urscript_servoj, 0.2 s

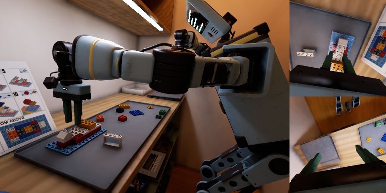R joints 151 46 -90 113 -59 102 -110, 402 -201 1126, -1 0 -100, 0 100 0, 110. L joints 114 68 -80 67 86 -96 -85, 525 584 930, -1 1 -100, 100 9 -1, 30. Torso joints 387. Camera 115 890 1125, 43 -87 -22, -89 -46 6
servoj([2.6435, 0.8086, -1.5772, 1.9789, -1.0267, 1.7831, -1.9126]) # right
rq_move(0) # right
servoj([1.9927, 1.1844, -1.3912, 1.1770, 1.4968, -1.6702, -1.4907]) # left
rq_move(185) # left
set_torso([0.387])

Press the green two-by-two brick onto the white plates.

servoj([2.6442, 0.8084, -1.5769, 1.9779, -1.0264, 1.7838, -1.9130]) # right
servoj([1.9943, 1.2390, -1.4034, 1.4353, 1.5297, -1.6744, -1.3039]) # left
